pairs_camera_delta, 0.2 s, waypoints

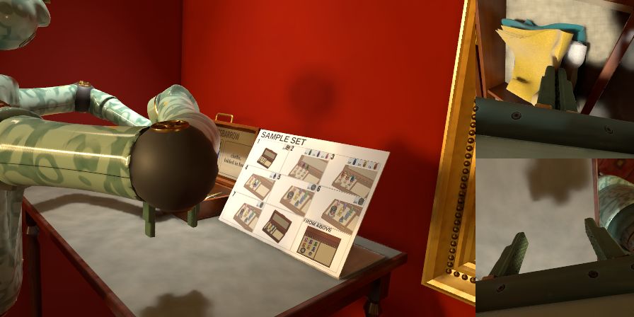R -121 122 711, -5 98 19, -76 8 -64, 79. L -159 107 1196, 35 80 48, -68 57 -46, 3. Base. Camera 1200, 5 -98 -19

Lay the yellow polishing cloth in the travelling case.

R: position x=+0 y=+0 z=+0 | L: position x=-1 y=+0 z=-1 grip=+18 | base forward=+0 left=+0 turn_left=+0.0
